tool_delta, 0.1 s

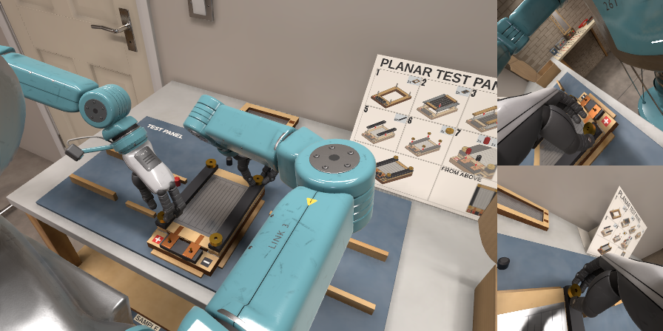R 22 547 563, 0 100 0, 93 0 36, 15, tips 11 32 123, 25 63 125, 6 60 124. L -173 529 458, 0 100 0, -83 0 56, 31, tips 15 -24 124, 24 -70 125, 6 -70 125. Base. Camera 614, 0 67 74, 100 0 0

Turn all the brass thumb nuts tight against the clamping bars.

R501499500500500513486t514520493i497487496m500493497 L499501500500500488501t501500500i500501500m500500500
